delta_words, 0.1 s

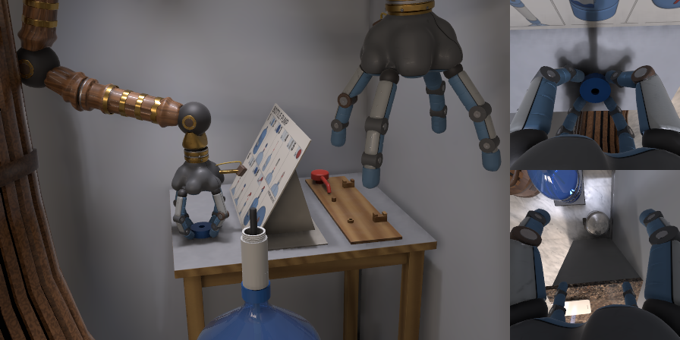R 203 220 733, 6 100 6, 78 -1 -62, 195, tips 0 -110 179, 109 0 179, 0 109 179, -109 0 179. L -157 585 1296, 0 100 0, 79 0 -61, 62, tips 0 40 179, 41 0 179, 0 -41 179, -41 0 179. Base. Camera 605, -1 32 95, 100 3 0

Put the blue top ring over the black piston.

R right 0 tipaway 0i500500500m500500500r500500500 L right 0 tipaway 0 close 9t500495500i495500500m500505500r505500500 B500500500
